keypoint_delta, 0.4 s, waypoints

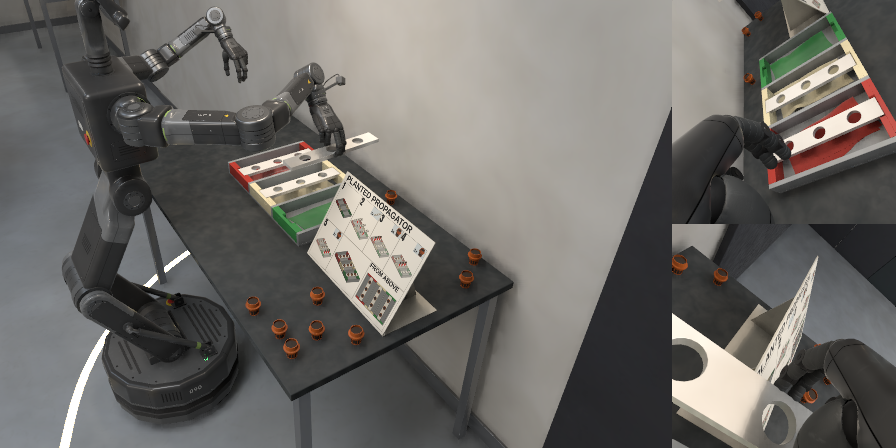R -6 828 1537, 0 100 0, 54 0 -84, 49, tips 15 14 124, 24 78 125, 6 78 125, -10 43 56, -22 42 51. L -389 824 2112, 0 100 -1, -71 0 71, 72, tips 15 -3 124, 24 -90 126, 6 -90 125, -10 -40 66, -21 -39 60. Base. Camera 1157, 0 59 81, 100 -1 0

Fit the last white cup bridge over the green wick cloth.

R501500500507500488491500512t501522496i499489498m499489498r500500500l501499501 L501500500502500497496500503t500500500i500499500m500499500r500500500l500500500 B521556500
